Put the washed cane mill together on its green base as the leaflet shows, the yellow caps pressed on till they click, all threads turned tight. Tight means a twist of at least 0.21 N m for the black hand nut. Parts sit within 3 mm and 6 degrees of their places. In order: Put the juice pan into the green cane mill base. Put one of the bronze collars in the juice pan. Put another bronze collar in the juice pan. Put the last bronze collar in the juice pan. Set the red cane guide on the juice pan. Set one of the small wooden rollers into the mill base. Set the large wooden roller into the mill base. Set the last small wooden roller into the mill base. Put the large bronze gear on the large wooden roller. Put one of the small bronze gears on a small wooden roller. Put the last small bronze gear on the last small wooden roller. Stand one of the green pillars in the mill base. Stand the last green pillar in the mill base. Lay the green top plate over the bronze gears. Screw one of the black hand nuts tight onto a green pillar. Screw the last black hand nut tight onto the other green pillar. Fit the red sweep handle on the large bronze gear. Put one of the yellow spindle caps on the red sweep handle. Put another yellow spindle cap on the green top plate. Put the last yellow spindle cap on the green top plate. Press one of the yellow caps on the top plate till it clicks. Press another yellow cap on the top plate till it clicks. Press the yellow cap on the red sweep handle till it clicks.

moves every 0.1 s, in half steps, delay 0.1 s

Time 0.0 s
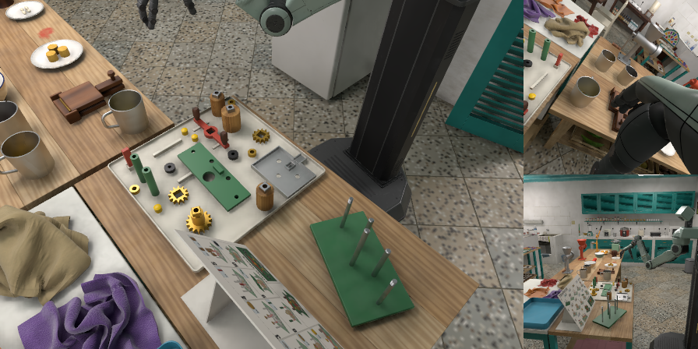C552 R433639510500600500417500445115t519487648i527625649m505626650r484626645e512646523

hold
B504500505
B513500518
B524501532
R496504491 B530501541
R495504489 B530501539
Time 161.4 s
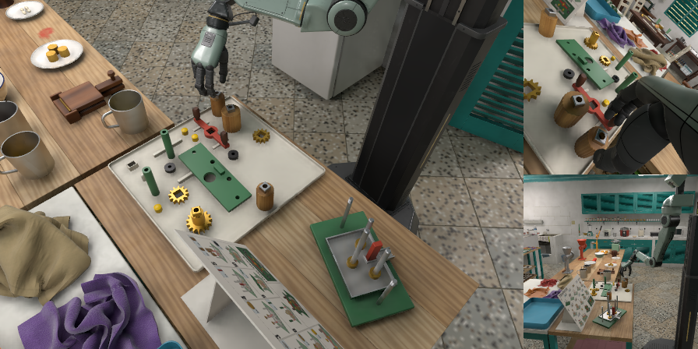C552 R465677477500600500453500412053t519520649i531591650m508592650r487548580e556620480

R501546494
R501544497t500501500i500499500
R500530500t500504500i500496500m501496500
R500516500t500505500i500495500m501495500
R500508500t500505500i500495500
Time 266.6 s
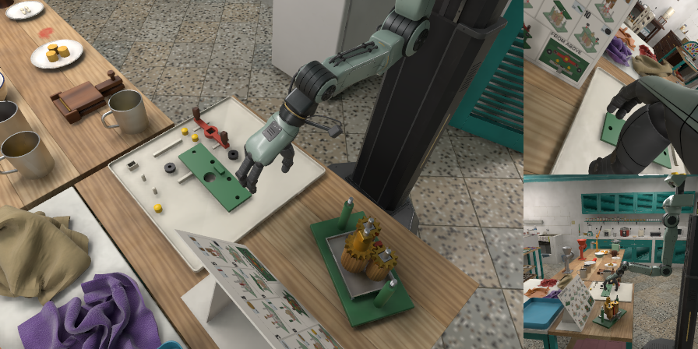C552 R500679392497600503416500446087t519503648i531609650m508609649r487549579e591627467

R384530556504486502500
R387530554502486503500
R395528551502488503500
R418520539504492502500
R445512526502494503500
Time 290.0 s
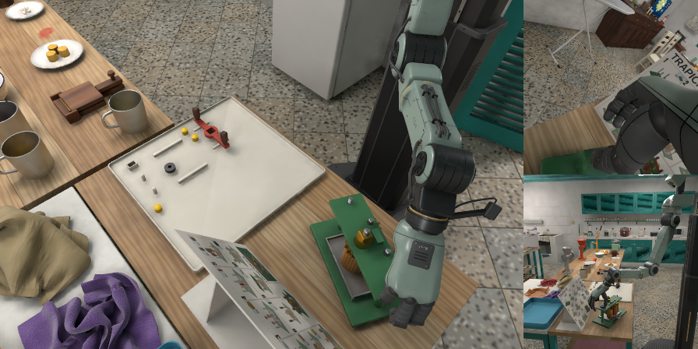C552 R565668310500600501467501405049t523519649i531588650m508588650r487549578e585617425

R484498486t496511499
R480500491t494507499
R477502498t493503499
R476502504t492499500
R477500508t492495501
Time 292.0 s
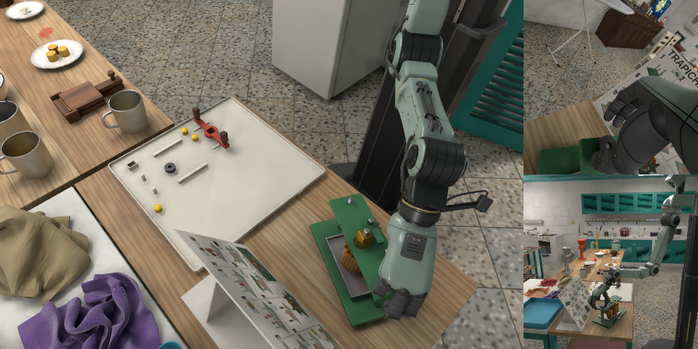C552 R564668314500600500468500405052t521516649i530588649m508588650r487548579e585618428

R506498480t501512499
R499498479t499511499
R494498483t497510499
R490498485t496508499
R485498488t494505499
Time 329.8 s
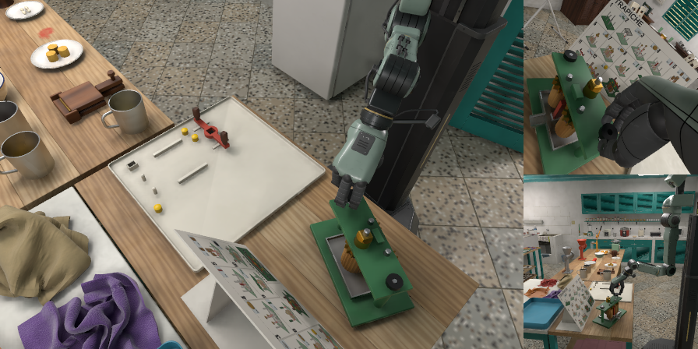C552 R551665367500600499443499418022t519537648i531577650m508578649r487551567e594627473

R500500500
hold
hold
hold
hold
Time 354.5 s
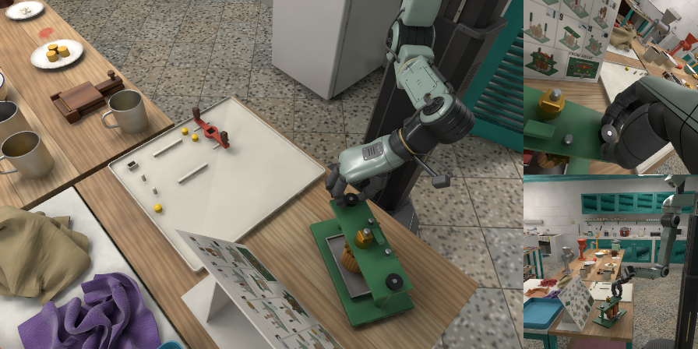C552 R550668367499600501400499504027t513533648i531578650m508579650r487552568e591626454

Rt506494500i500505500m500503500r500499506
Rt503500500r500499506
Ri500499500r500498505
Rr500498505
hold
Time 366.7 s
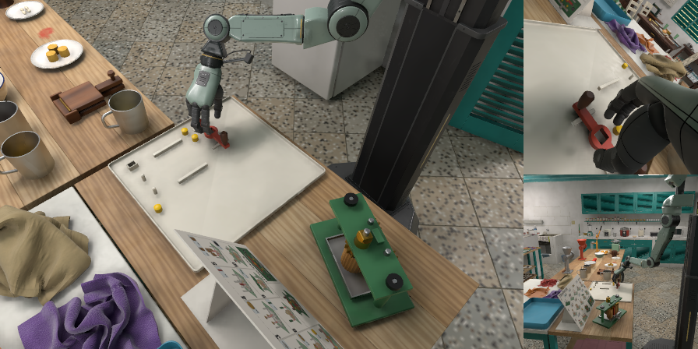C552 R461691452500600500457500410052t520521648i531592650m508592650r487548580e554619473

R497516495498498501500
R495530492498496501500
R496534493
R498530497t500502500i500498500m500498500
R499520498t500505500i500495500m500494500
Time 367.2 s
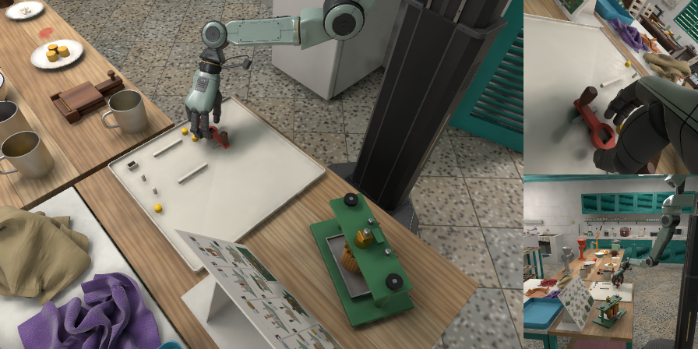C552 R460696451500600499459500409052t520521648i531592650m508592650r487548580e551618473

R500512500
Rt500504500i500495500m500494500
R500502500t500503500i500495500m500495500
R500502500t500503500i500495500
Rt500499500i499500500m500499499
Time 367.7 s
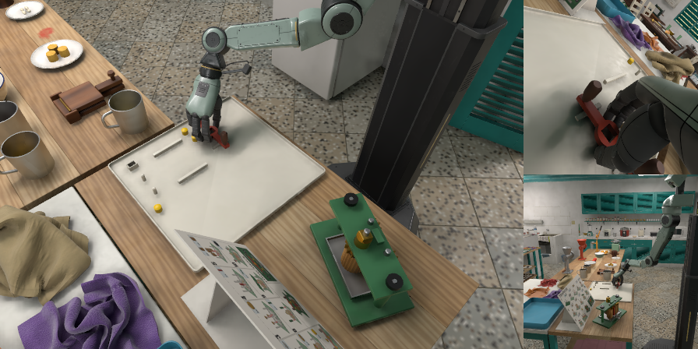C552 R460699451500600500459500409041t520526648i531585650m508585650r487548580e550618473

Rt500508499i499497499m500496498r500500499
Rt501516497i499493498m499492497r500500496
Rt501523495i499490498m499489497
R502496499r500500496
R506472494t502522495i499489498m500489497r500500497
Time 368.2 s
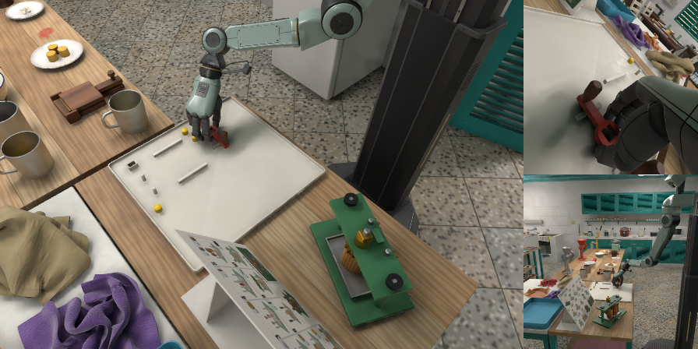C552 R460699451500600500459500409036t520528648i531583650m508583649r487548576e550618473

R512446482500502500500r500500497
R534444457501506502500m500488496r500500497
R560460430500508500500r500501497
R576466412500510500500
R583464403500512500500t501522494r500501497
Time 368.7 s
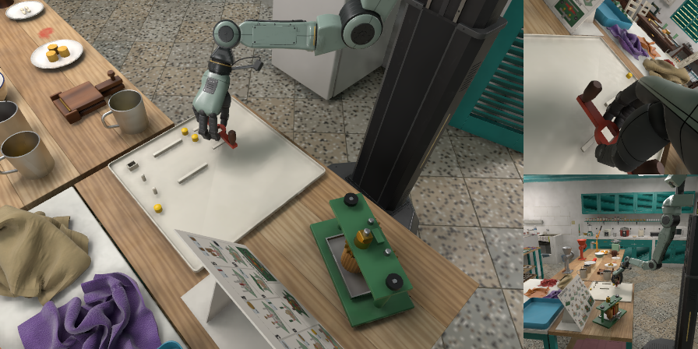C552 R470688440500600500455500411036t520528649i531583650m508582650r487549571e562622470

R583462401499512498500
R583462401497510499500
R583462403497510499500r500501498
R581464404499512498500
R578464407499512498500
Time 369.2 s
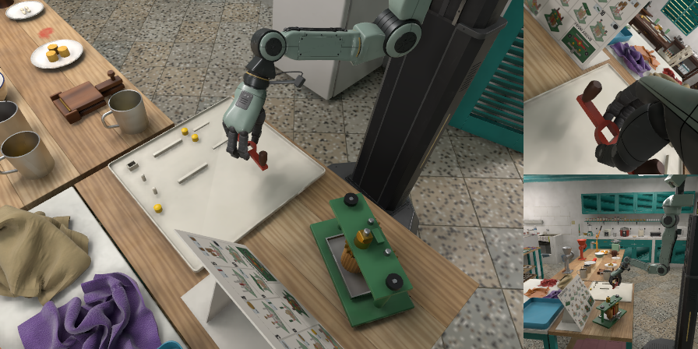C552 R493677413500600500445500417036t520528648i531583650m508582650r487550568e586627467

R577466409497510499500r500502499
R575468413497510499500
R571468415497510499500
R570468416499510498500
R570468416499508498500
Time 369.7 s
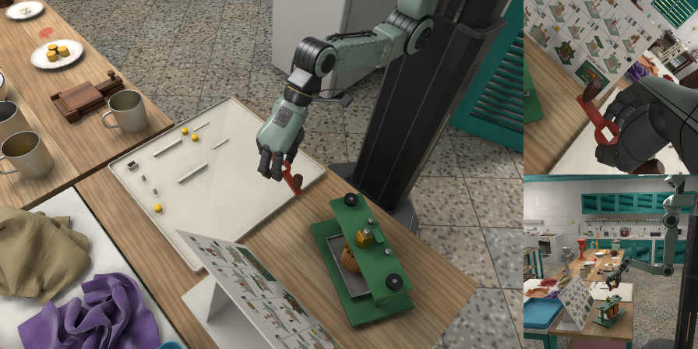C552 R514668388499600500436500423036t520528648i531583650m508582650r487552567e594627470

R570468416499508498500
R571468415499510498500
R572466413499510498500
R574464409499510498500
R581462404499512498500
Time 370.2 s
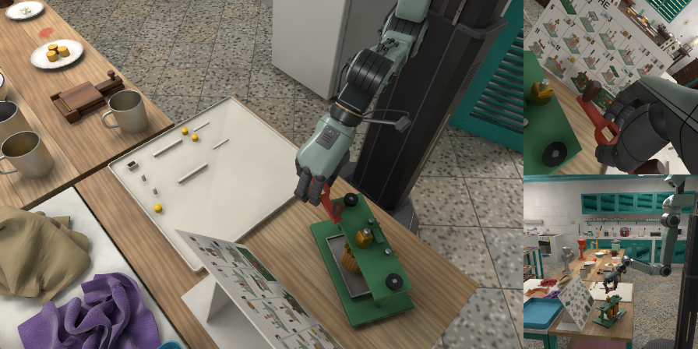C552 R533659365499600501429500429036t520528648i531583650m508582650r487552567e590627464

R581466404499512498500
R575480410499510498500
R560500430499506498500
R531522463
R507534493
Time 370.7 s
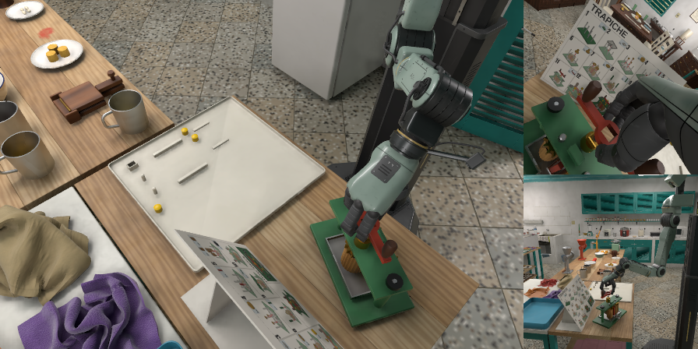C552 R553655342500600500423500436036t520528648i531583650m508582650r487552567e588624446

R498522504
hold
R498500501
R500500500500502500500
R500500500
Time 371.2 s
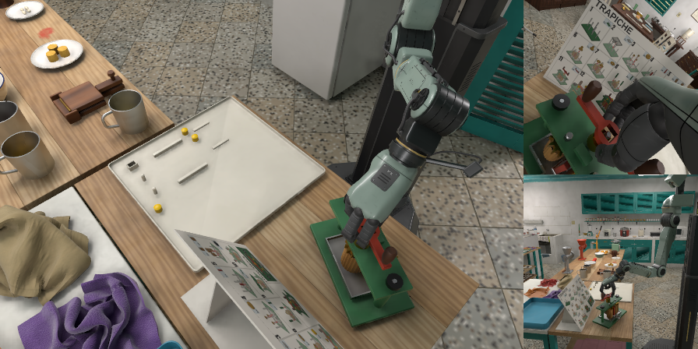C552 R553659342500600500423500436036t520528648i531583650m508582650r487552567e588625446

hold
R498500501
R499504503497500499500
R499508503
R498510501
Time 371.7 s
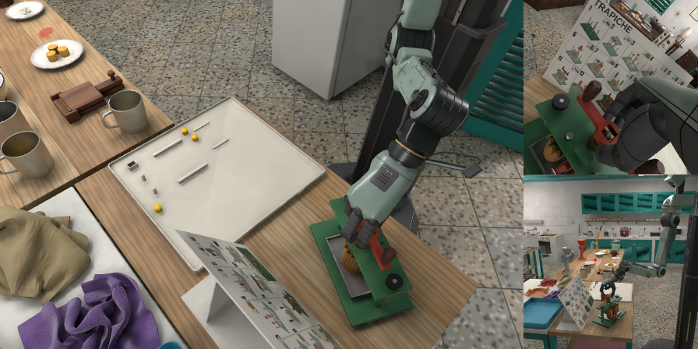C552 R553660342500600499423500436036t520528648i531583650m508582650r487552567e589625447

R498510501
R498512501
R500512500m500489497
R500510500
R500508500
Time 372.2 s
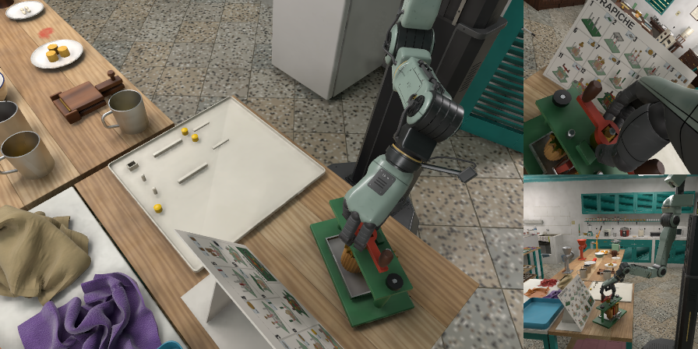C552 R553663342500600499423500436036t520528648i531583650m508583650r487552567e589625448

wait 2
Rt501520495m500490496
Rt500509498i499495499m500495499
Rt500499500i500501500m500500501
Rm500501500
Ri500501500m500501500
R500500500t500500499i500501500m500501499
Rt500499500i500502500m500502500
R500494500t500495500i500506500m500507500r500499502
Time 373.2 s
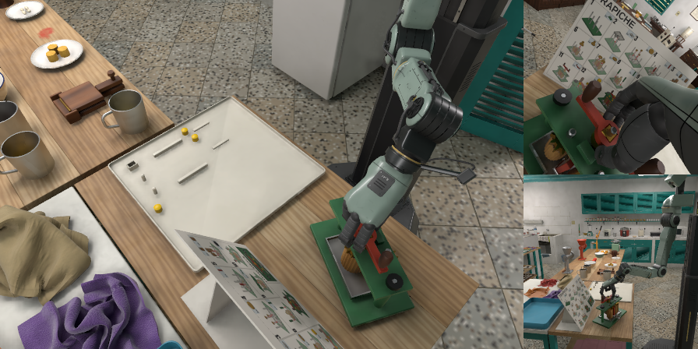C552 R552664342500600499423500436041t520525648i531585650m508585650r487552567e589625448

R500474500t500494501m500507500r500497507
R500452500t500496501m500504500r500497509
R500428500t500499500r500497508
R500416500t500501500r500499506
R500428500r500500504
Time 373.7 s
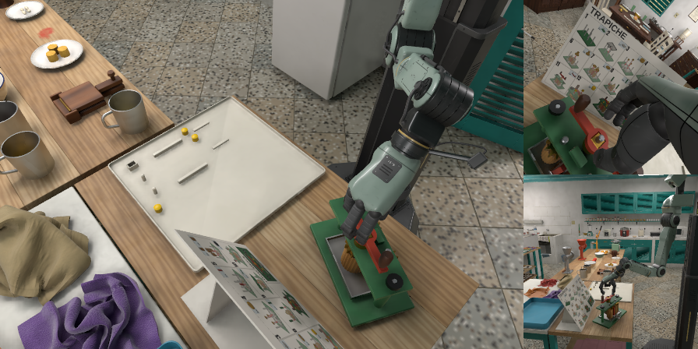C552 R553652342500600498423499436051t519521649i531591650m508591650r487548576e588624446

R500452500
R500478500
hold
hold
hold
Rt500499500i499502500m500499499
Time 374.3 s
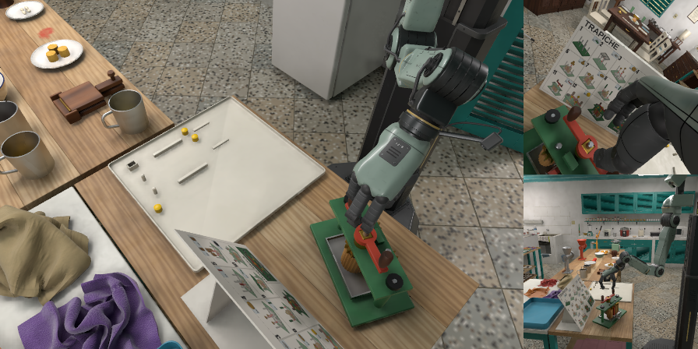C552 R553643342500600499423499436051t519521649i531591650m508591650r487549579e587623442

Rt500492501i498510502m499488494
Rt500480501i495522501m498473476
Rt500471499i492527499m499465454
Rt500474498i491523497m501475448
Ri493514497m501489469
Rm501499486
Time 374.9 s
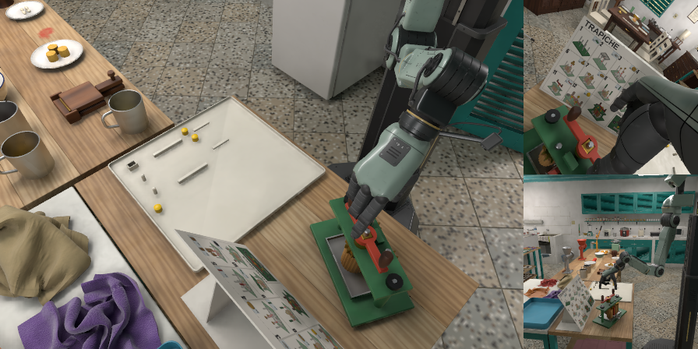C552 R553643342500600499423500436074t519494649i523619650m507554606r487549579e587623442

Rm500500495
Rt500499500
R500504500
R500518500e501518502
R501534502e501536502
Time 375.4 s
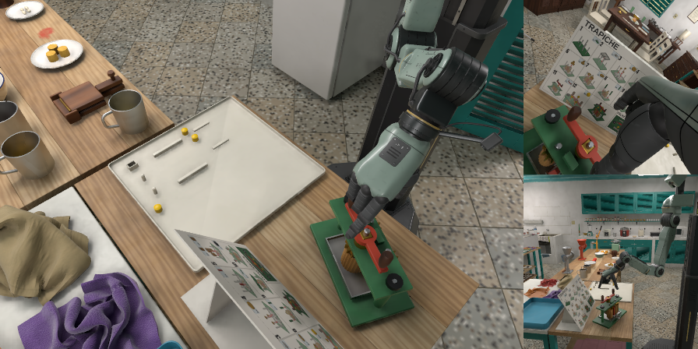C552 R553643342500600499423499436083t519487647i519624649m508553590r487549579e587623442

R501542502e500544500
R499538498e499542498
R499526498e499530498
hold
hold
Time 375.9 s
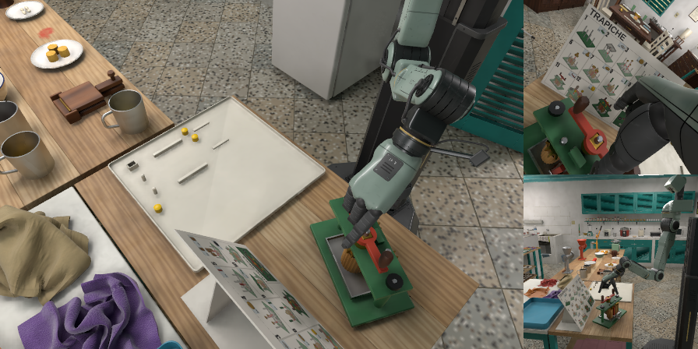C552 R553653342500600499423500436082t519487647i519624649m508553590r487549579e587633442

hold
hold
hold
R484508523t500504501i500497501
R465516549500498500500t500508501i500494501
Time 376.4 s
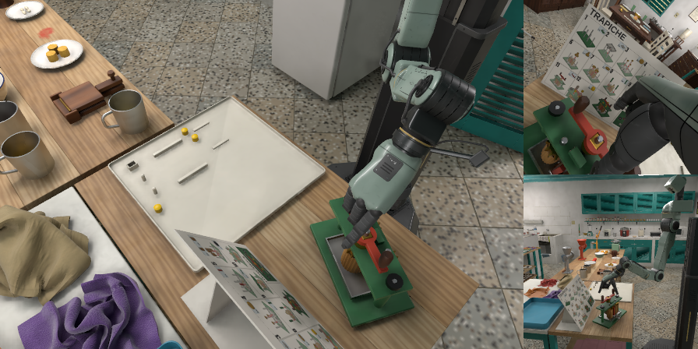C552 R552653342500600499423499436082t519487647i519624649m508553590r487549579e587633442

R447522573500496500500t500511501i500491501
R433526591500496500500t500511500i500490500
R426532598500496500500i500490500
R425532597500496500500t500505499i500490500
R427530593501496502500t500503498i500490500
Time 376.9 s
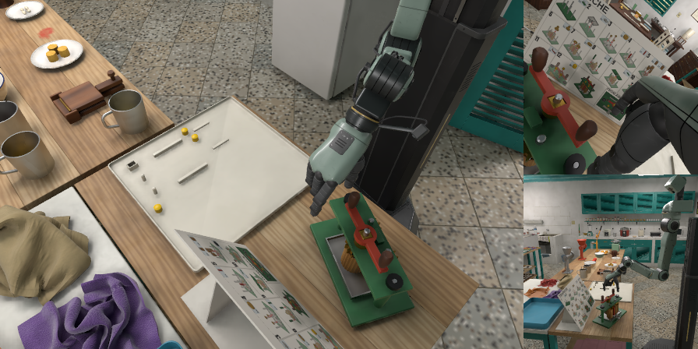C552 R535660365501600499425500433060t519502649i520609650m508553590r487549579e588636459

R426530588501496502500t500506500i500489500
R425530587501496502500t500509500i500489500
R424530585501496502500t500510500i500489500
R425528582501496502500t500511500i500489500
R424528581501496502500t500511500i500489500
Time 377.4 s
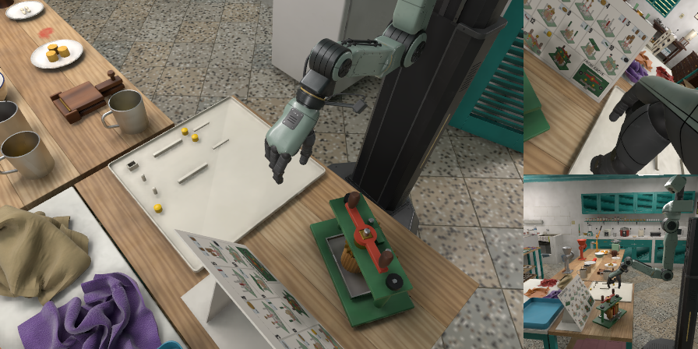C552 R515668389501600499428500430042t519512649i520593650m508553590r487549579e593637469

R421528580501496502500t500511500i500490500
R415530582501496502500t500510500i500495500
R411530584503496501500t500510500i500496500
R410530582503496501500t501500500i500496500
R409530580501496502500t501506499i502489498m500500498r500500498
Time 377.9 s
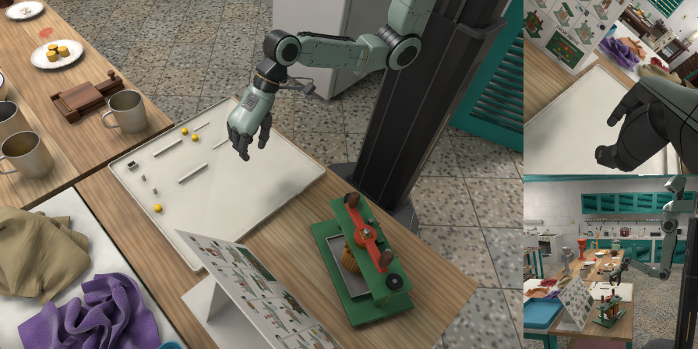C552 R492676412501600499432500427021t519527649i520582650m508553590r487549579e589637467

R408530579501496502500t500501500i500499500m501500500r500500501
R406530580t500504500m500500501r500500501
R405530578503496501500t500503500i499500500m500500501r500500501
R403528575t500502500i500502500
R402528573502496503500i500502500
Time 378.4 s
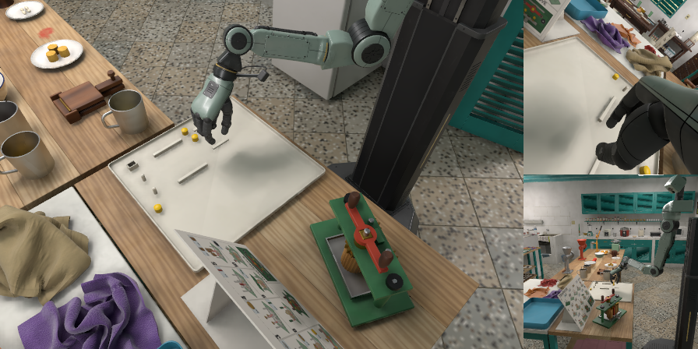C552 R466685434501600499435500424015t520531649i520578650m508553590r487549580e569634467

R406526568502496503500
R414524563501496502500
R427520552
R446514538501498502500
R468508523
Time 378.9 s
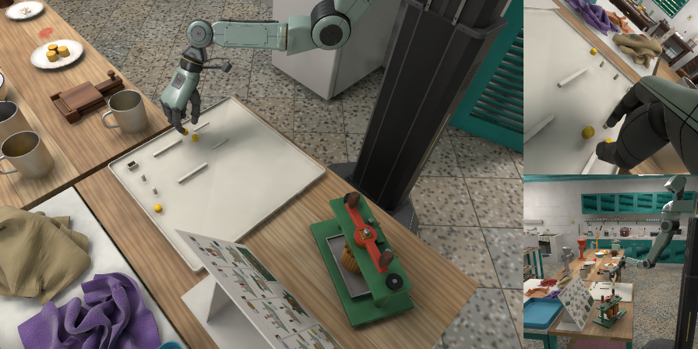C552 R442692451501600499437500422016t520531649i520580650m508553590r487549580e544625472

R487504509
hold
hold
hold
hold
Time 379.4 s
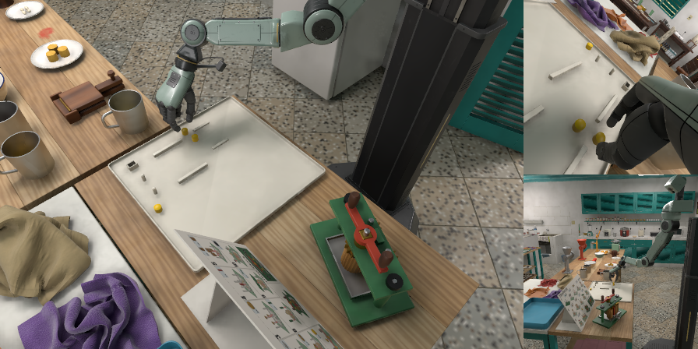C552 R440692453500600500438500422016t520531649i520580650m508553590r487549580e539622473

R499512498
R499524496
R501526497
R500522500t500501500i500499500
R500516500t499505500i500495500
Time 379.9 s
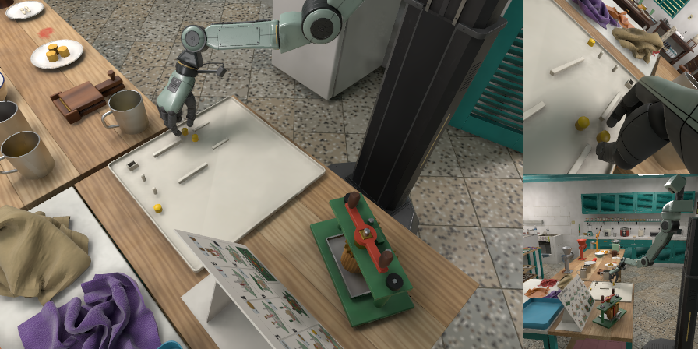C552 R439697453500600500438500422016t520531649i520580650m508553590r487549580e538621473

R500510500t499508500
Rt499504500i500495500
R500502500t500504500i500495500
Rt500501500i500498500
Rt501505499i501495499m500500499r500500499
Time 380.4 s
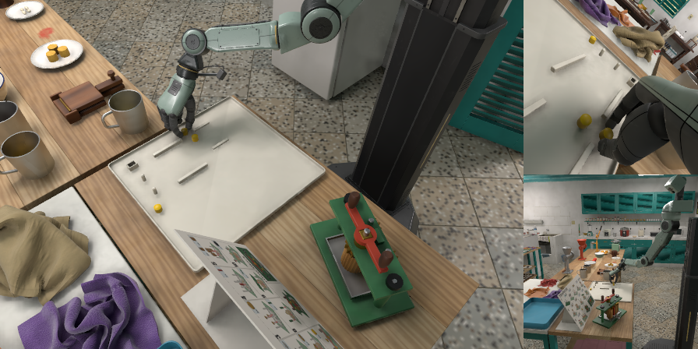C552 R439699453500600500438500422007t519537649i521575650m508552590r487549580e537621473

Rt501510497i502490497m500500496r500500496
Rt501514496i502486496
Rm500500496r500500496
R502498499i502486496m500500496r500500497
R504474495m500500496r500500497
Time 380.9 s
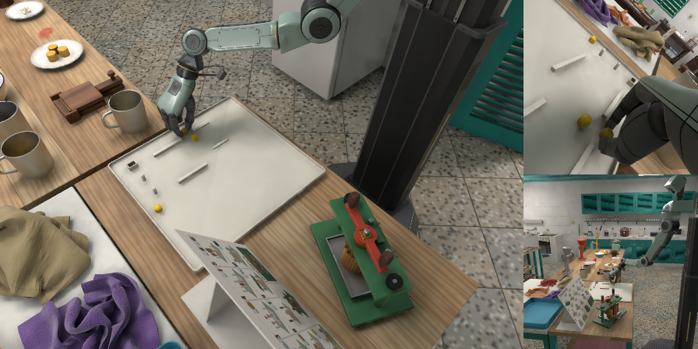C552 R439699453500600500438500422004t519539648i521573650m508553585r487549575e537621473

R510450489i502487496m500500496r500500497
R533450467t502513496m500500496r500501497
R557460444
R572466431m500500497r500501497
R580464422m500500497r500501497
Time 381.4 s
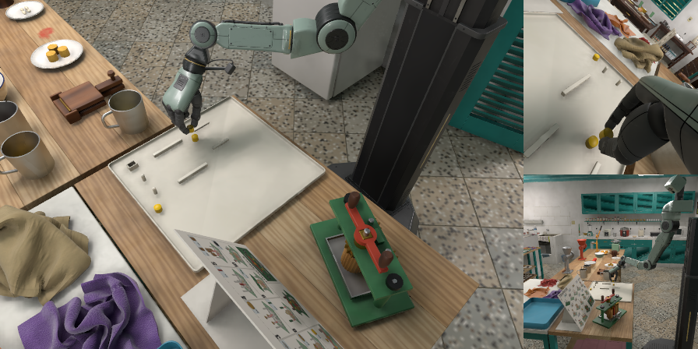C552 R448688444499600500438500422004t519539648i521573650m508553579r487550571e547626470

R586464413
R588462412m500501498r500501498
R589462413
R589462413
R588462412
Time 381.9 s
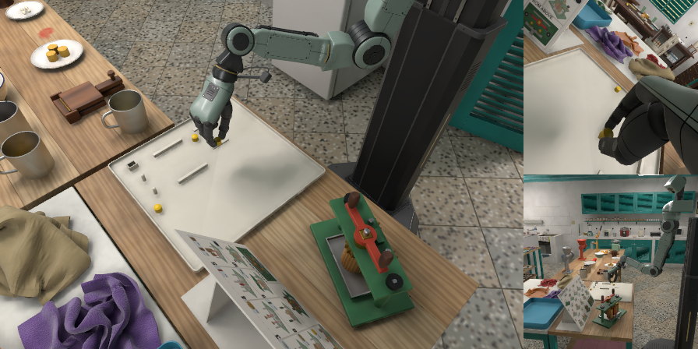C552 R472678421499600500438500422005t519539648i521573650m508554576r487551567e569634465

R588462412
R589462413
R589462413499500498500
R588462414
R586462413
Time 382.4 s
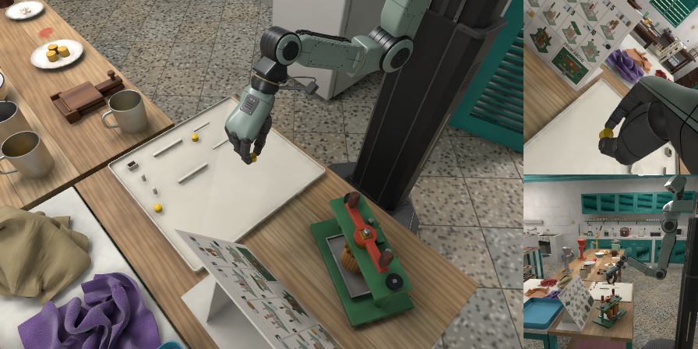C552 R496667397499600500437500422005t519539648i521573650m508554576r487551567e582636463

R586462413499500498500
R588462414
R589462413
R586462413
R586462413
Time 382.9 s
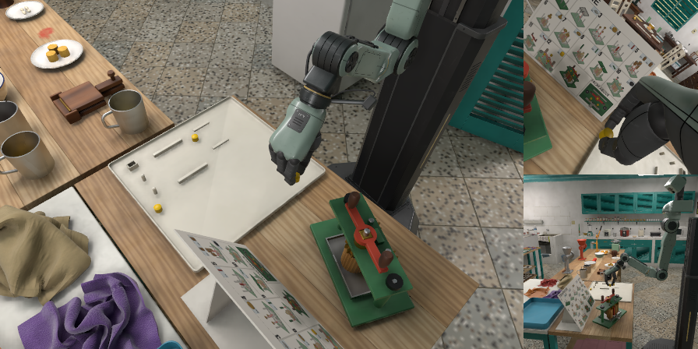C552 R521656373499600501437500422005t519539648i521573650m508554576r487551567e585636460

R586460413
R588460414499500498500
R588462414
R580476422
R566508436
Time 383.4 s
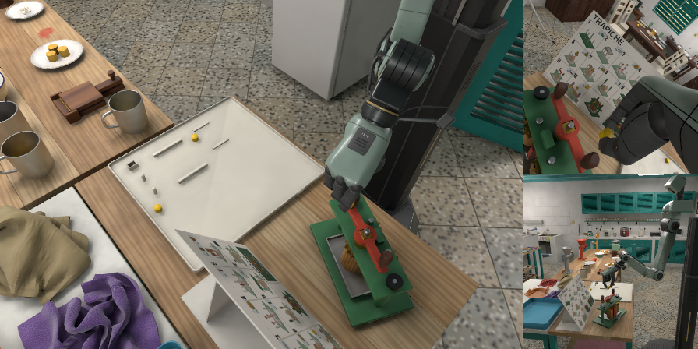C552 R545646349499600500437500423005t519539648i521573650m508554576r487551567e584634446

R544536457
R519544481
R502536499
R498518504
hold
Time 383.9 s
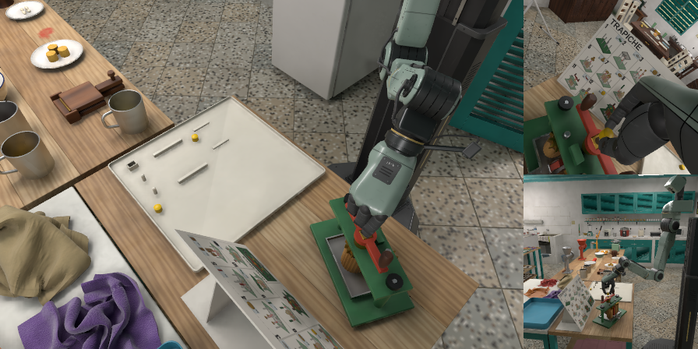C552 R553654342500600500437500422005t519539648i521573650m508554576r487551567e586634443

hold
R498504501
R497506502
R498510504
R499510503
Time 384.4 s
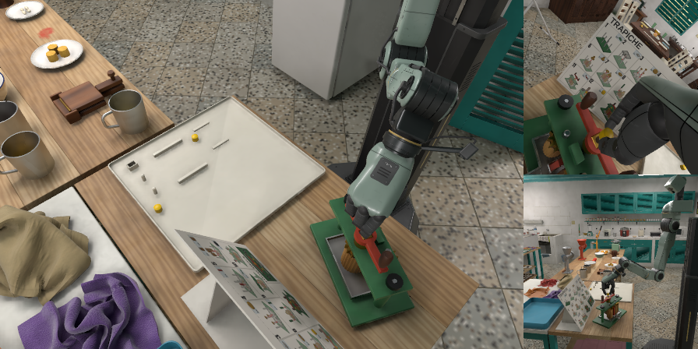C552 R552655342500600500437500422005t519539648i521573650m508554576r487551567e587634444

R501510502
R500510500
R500510500
hold
hold
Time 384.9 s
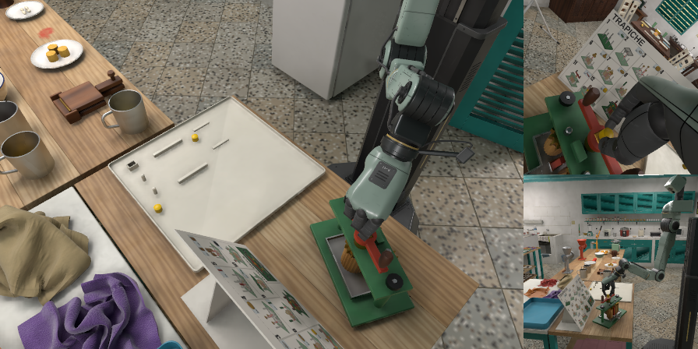C552 R552658342500600500437500422005t519539648i521573650m508554576r487551567e587634445

hold
R500504500
R500508500
R500506500
hold
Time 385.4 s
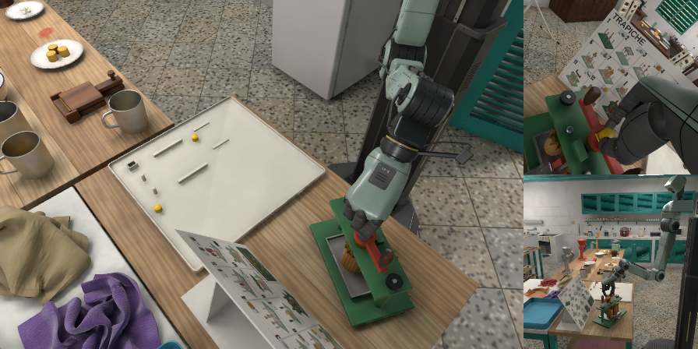C552 R552658342500600500437500422005t519539648i521573650m508554576r487551567e587634446

hold
Rt501507498i501494498
R500502500t500501500i500500501
Rt500499500i500501500
hold
Rt500499500i500500499
R500494500t500499500i500501500
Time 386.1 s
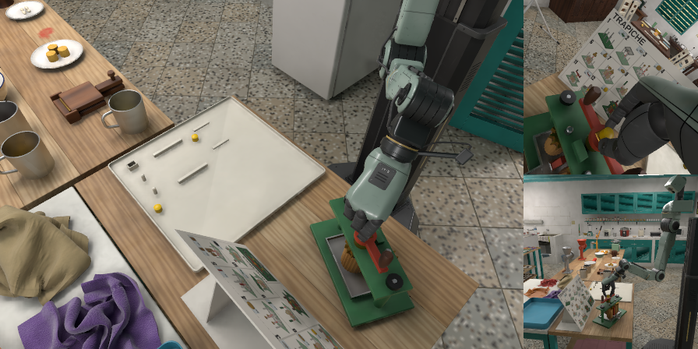C552 R552659342500600500437500422007t519538648i521574650m508554576r487551567e587634446

R500470500t500496500i499504500
R497442502t500498500i499502500
R484420515502500503500t500496500i499505500m500500502r500499502
R467420533507498507500m500497505r500499506
R442464557509496511500t501497500m500499509r500498509
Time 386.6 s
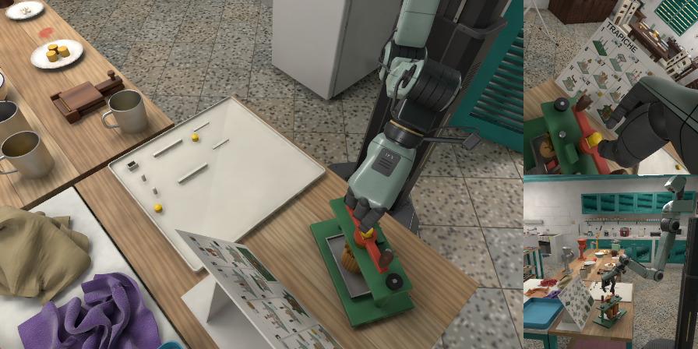C552 R551647344499600500437499422012t519535648i520578650m508554576r487551567e586633442

R423518579513494516500m500500506r500498508
R415546589515494516500m500500504r500499506
R415548589514494517500m500500503r500500504
R415548586514492517500
R417548585514492517500m499500503
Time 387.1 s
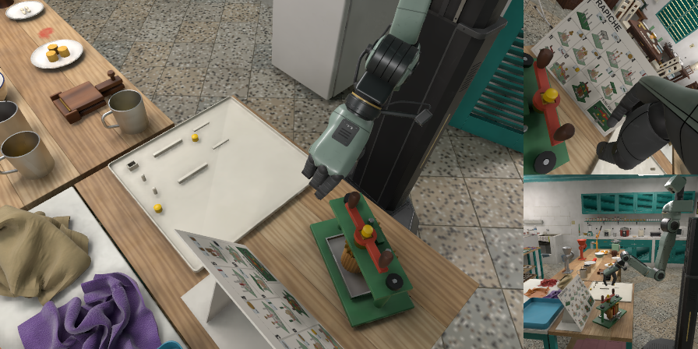C552 R530650364485598510441500419015t520532648i520581650m508552585r487548578e585635452

R417548585513494520500m499500503
R415548586511494521500
R415548586511494521500m500501502
R415548586512494518500
R416550588512494518500
